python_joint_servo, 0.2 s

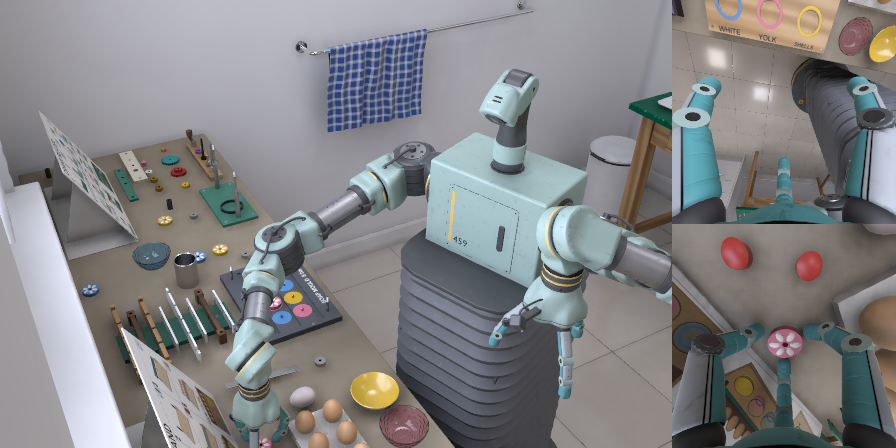R joints 77 18 -87 59 -131 100 91, 619 -141 15, 0 0 -100, -17 99 0, 50, tips 0 -33 147, 29 17 146, -29 17 146. L joints 125 58 -89 118 -111 138 -58, 358 290 354, 0 0 -100, 34 -94 0, 142, tips 0 82 147, 71 -41 147, -71 -41 147. Torso joints 324. Base. Camera 1220 628 1200, -61 -56 -56, -67 74 -1
right.servo_j([1.348, 0.317, -1.511, 1.032, -2.285, 1.742, 1.585])
right.gripper.move(0.050)
right.move_thumb(0.000, -0.033, 0.147)
right.move_index(0.029, 0.017, 0.146)
right.move_middle(-0.029, 0.017, 0.146)
left.servo_j([2.178, 1.019, -1.552, 2.054, -1.936, 2.404, -1.011])
left.gripper.move(0.142)
left.move_thumb(0.000, 0.082, 0.147)
left.move_index(0.071, -0.041, 0.147)
left.move_middle(-0.071, -0.041, 0.147)
torso.move(0.324)
base.move(0.000, 0.000, 0.000)

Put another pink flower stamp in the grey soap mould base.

right.servo_j([1.347, 0.315, -1.512, 1.027, -2.284, 1.739, 1.583])
right.gripper.move(0.046)
right.move_thumb(0.000, -0.029, 0.147)
right.move_index(0.026, 0.015, 0.146)
right.move_middle(-0.026, 0.015, 0.146)
left.servo_j([2.177, 1.019, -1.552, 2.053, -1.937, 2.404, -1.012])
